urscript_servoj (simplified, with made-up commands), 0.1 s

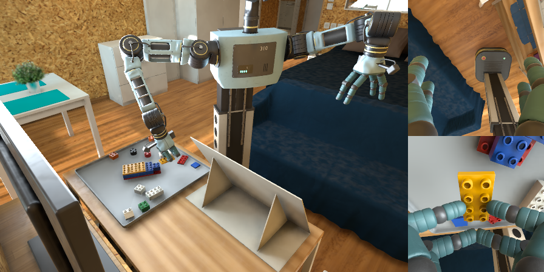R joints 43 105 -88 119 -82 49 -15, 238 -407 65, -9 26 -96, -94 -34 0, 20, tips 19 -18 109, 19 18 109, -19 5 107, -19 -5 107. L joints 118 42 -103 85 -70 98 -47, 508 215 393, 0 0 -100, 0 -100 0, 112, tips 19 66 131, 19 -66 131, -19 -66 131, -19 66 131. Torso joints 771. Base. Camera 1164 -471 733, -83 19 -52, 23 97 -2
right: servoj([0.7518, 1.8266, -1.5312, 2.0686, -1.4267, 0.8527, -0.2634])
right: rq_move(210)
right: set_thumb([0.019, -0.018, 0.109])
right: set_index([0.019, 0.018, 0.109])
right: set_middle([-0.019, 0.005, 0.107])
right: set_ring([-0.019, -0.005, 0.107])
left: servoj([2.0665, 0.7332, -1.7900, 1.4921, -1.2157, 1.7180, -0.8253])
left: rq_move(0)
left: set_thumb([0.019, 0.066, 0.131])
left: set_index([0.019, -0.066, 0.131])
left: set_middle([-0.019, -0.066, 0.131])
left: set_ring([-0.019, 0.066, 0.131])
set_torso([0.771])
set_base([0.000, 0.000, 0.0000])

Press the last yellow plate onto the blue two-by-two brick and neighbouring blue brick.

right: servoj([0.7707, 1.8935, -1.6101, 1.9528, -1.2506, 0.7791, -0.3089])
right: rq_move(244)
right: set_thumb([0.019, -0.009, 0.103])
right: set_index([0.019, 0.005, 0.100])
right: set_middle([-0.019, -0.003, 0.099])
right: set_ring([-0.019, 0.004, 0.100])
left: servoj([2.0660, 0.7316, -1.7903, 1.4892, -1.2163, 1.7183, -0.8271])
